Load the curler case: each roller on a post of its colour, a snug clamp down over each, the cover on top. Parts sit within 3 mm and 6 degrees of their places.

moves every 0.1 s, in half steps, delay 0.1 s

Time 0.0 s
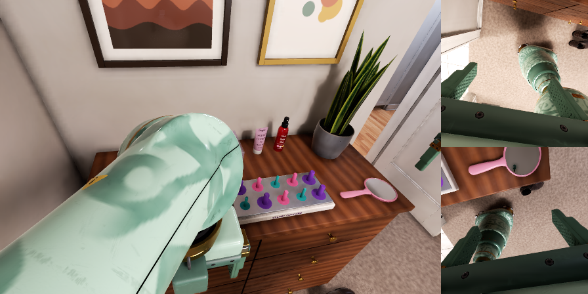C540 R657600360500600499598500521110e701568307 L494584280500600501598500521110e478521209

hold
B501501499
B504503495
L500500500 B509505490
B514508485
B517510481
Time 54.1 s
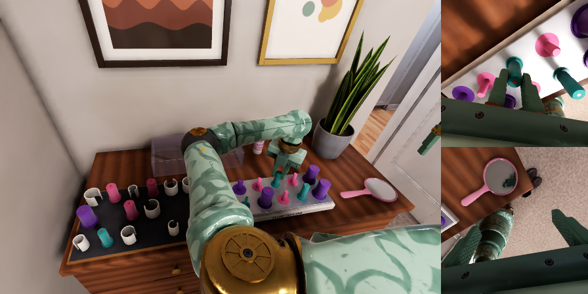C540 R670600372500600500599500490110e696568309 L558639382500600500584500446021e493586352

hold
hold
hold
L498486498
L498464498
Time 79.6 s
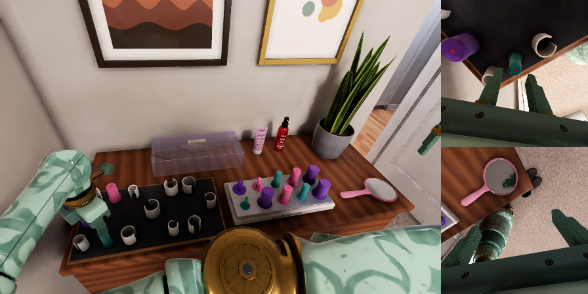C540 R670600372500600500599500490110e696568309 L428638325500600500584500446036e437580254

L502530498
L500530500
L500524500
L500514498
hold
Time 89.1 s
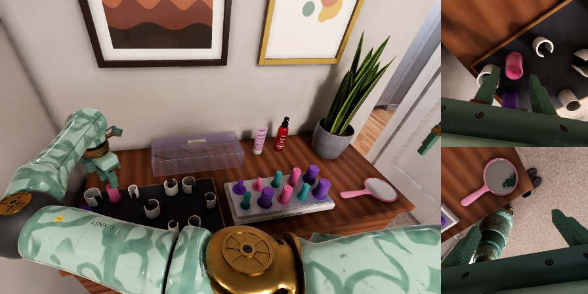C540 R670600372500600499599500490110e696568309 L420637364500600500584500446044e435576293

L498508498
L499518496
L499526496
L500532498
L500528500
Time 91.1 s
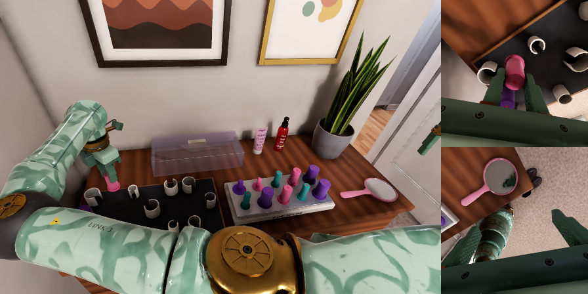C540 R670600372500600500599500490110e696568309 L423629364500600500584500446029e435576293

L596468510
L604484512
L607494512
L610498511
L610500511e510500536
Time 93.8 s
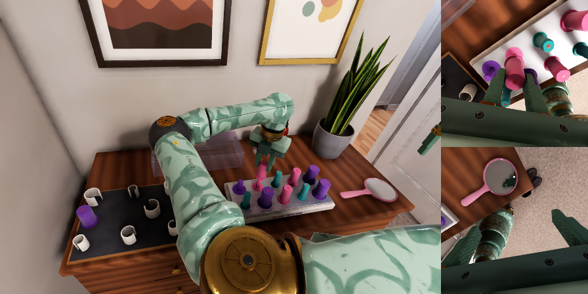C540 R670600372500600499599500490110e696568309 L541626378500600500584500446029e477575346

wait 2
L498502498
L499508496
L500516498
L500524498
L500532498
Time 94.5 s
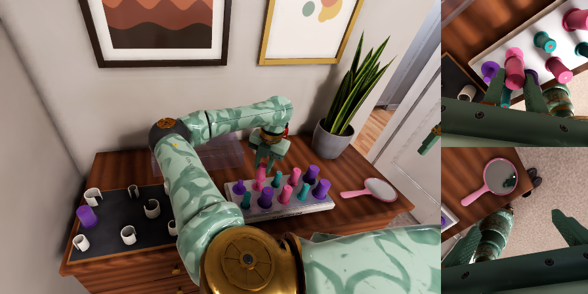C540 R670600372500600499599500490110e696568309 L541628378500600500584500446029e476576346

L500538498
L500536500
L500532498
L500524498
L500514498
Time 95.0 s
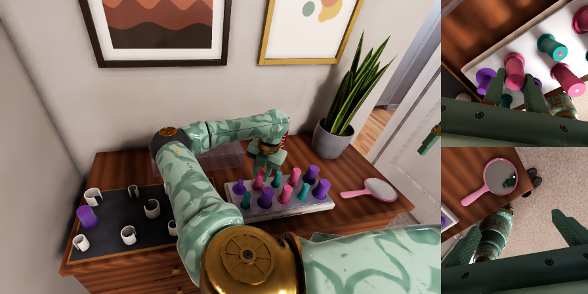C540 R670600372500600499599500490110e696568309 L541638378500600500584500446029e476582346

L500506498
hold
hold
L500500498500500500513
hold
hold
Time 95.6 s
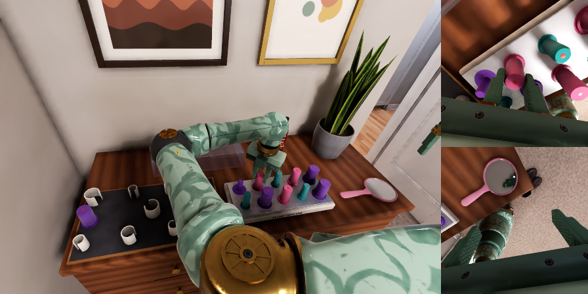C540 R670600372500600499599500490110e696568309 L541639378500600500584500446029e476584346

hold
L500488500
L500468500
L492450497
L479440492
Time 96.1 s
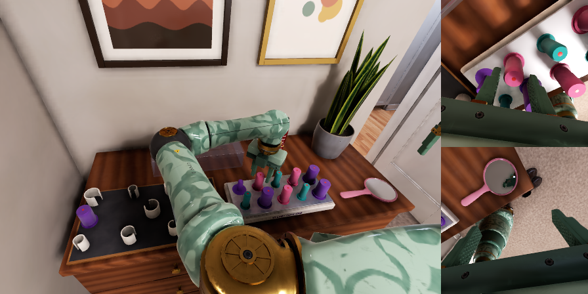C540 R670600372500600499599500490110e696568309 L541636378500600500584500446042e476582346

L456444486500500500510
L426460481
L407478476
L399490473
L399496473
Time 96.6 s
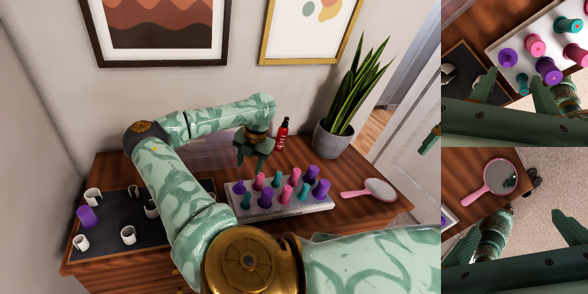C540 R670600372500600499599500490110e696568309 L526624373501600501584500446052e463574338

L401500473
L402500471
L400500471
L399500473
L399500473
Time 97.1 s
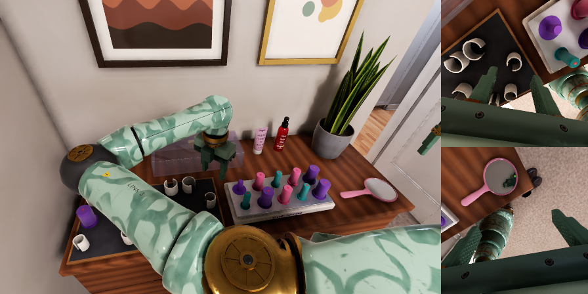C540 R670600372500600499599500490110e696568309 L498624366501600501584500446052e445575317

L401500473
L401500473
L401500475
L401500473
L401500473
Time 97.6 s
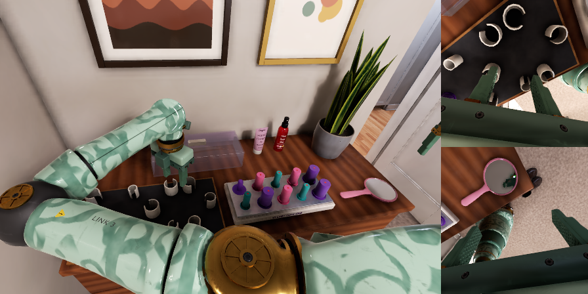C540 R670600372500600499599500490110e696568309 L470624358501600501584500446052e435574295

L401500473
L401500473
L401498475
L401498475e498502463
L401500473e499508471
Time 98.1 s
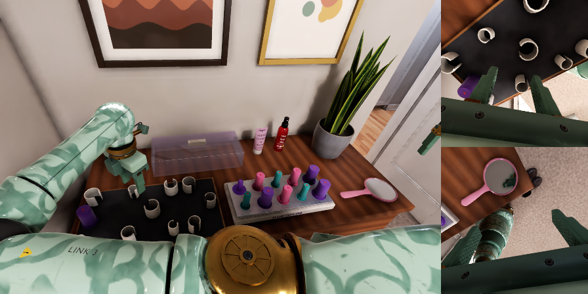C540 R670600372500600500599500490110e696568309 L443624350501600500584500446052e433573279

L401504473
L403508475
L411524477
L424546481
L447552487
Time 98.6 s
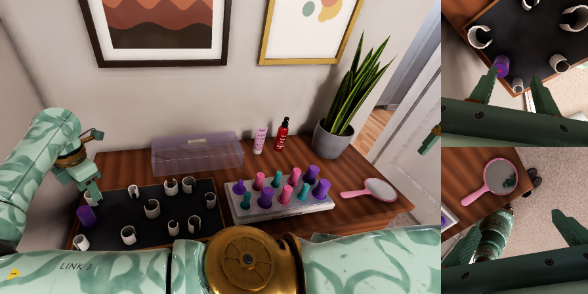C540 R670600372500600500599500490110e696568309 L416627343501600500584499446052e433574273

L475546494500500502500
L492532499
L500514500
hold
hold
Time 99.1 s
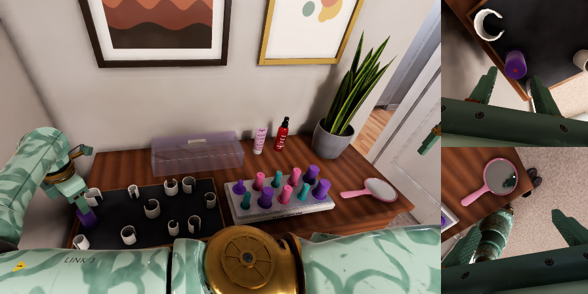C540 R670600372500600499599500490110e696568309 L408637341500600500584500446052e433574274

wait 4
L502500500
hold
hold
hold
L500508498
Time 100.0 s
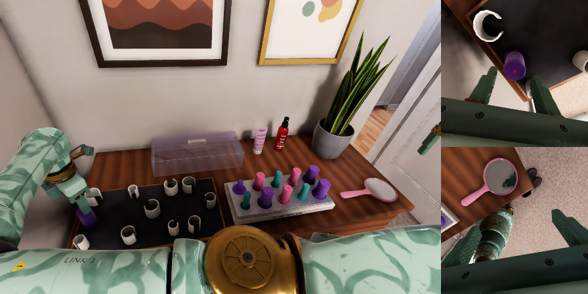C540 R670600372500600499599500490110e696568309 L409637341500600500584500446052e433574274

L500518498
L500528498
L500532498
L500526498
L502518498
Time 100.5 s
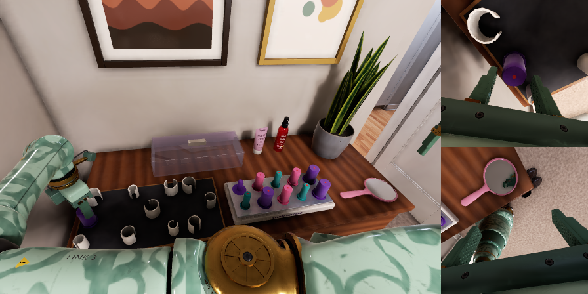C540 R670600372500600500599500490110e696568309 L409643341500600500584500446052e433575274

L502510500
hold
hold
L498498498500500500460
L498498498500500500460
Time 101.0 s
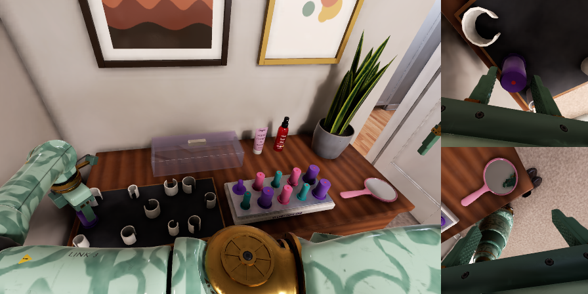C540 R670600372500600499599500490110e696568309 L409646341500600500584500446052e433575275

L500498500500500500460
L500500500500500500490
L500496500500500500490
L500478498500500500490
L502454498
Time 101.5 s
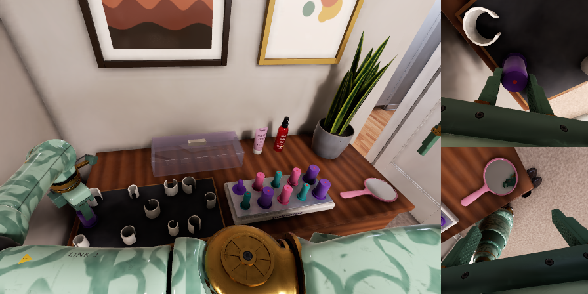C540 R670600372500600499599500490110e696568309 L409645341500600500584500446037e433575275

L508430501e499502492
L517418505
L544428514
L572446518
L591466524
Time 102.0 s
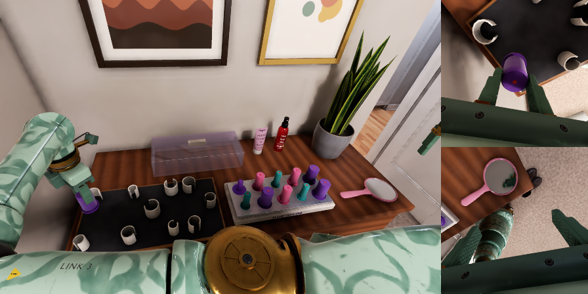C540 R670600372500600500599500490110e696568309 L416627343500600500584500446037e433574273

L601482527
L603494528
L603500528
L605500528
L605500528
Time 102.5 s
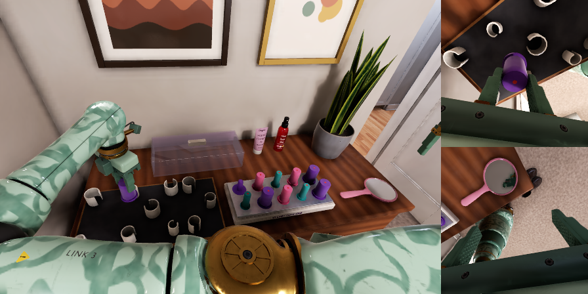C540 R670600372500600499599500490110e696568309 L443623351499600500584501446037e433573278

L603500528
L603498528
L601500526
L601500526
L601498527e523504577
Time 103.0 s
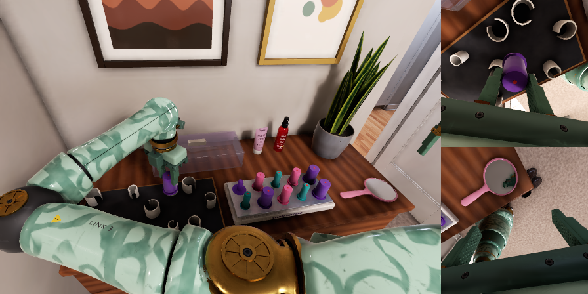C540 R670600372500600499599500490110e696568309 L472623359500600500584500446037e435575295

L601498527e531498580
L601498527e537498581
L601498527
L601498527
L601500527
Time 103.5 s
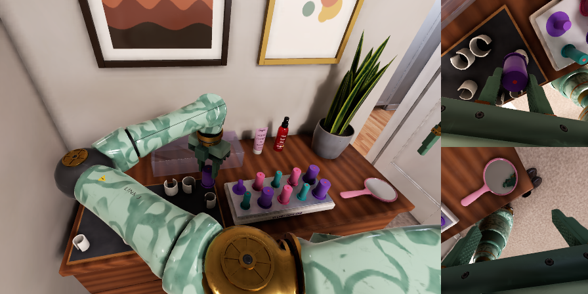C540 R670600372500600500599500490110e696568309 L500623367500600500584500446037e445575318

L597502525
L589504523
L570506518
L545508512
L519506505
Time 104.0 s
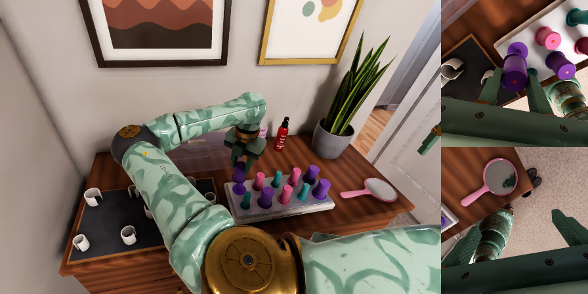C540 R671600372500600499599500490110e696568309 L524624374500600500584500446037e461575336

L504502501
hold
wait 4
L498498498
hold
hold
